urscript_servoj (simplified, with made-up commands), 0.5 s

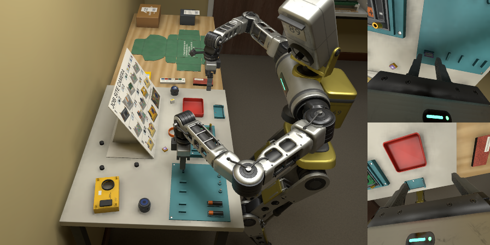R joints 97 68 -93 123 -86 92 -126, 362 -270 124, 1 0 -100, 1 -100 0, 110. L joints 76 40 -80 96 79 -92 -125, 467 174 49, 0 0 -100, -1 100 0, 34. Torso joints 377. Base. Camera 476 947 942, 0 -75 -67, -100 -3 4
right: servoj([1.6973, 1.1952, -1.6204, 2.1413, -1.5007, 1.6017, -2.2041])
right: rq_move(0)
left: servoj([1.3240, 0.6957, -1.3936, 1.6707, 1.3869, -1.6044, -2.1772])
left: rq_move(177)
set_torso([0.377])
set_base([0.000, 0.000, 0.0000])

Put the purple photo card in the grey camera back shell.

left: servoj([1.2947, 0.6920, -1.4060, 1.6610, 1.3620, -1.5733, -2.1879])
set_base([0.000, 0.000, -0.0003])
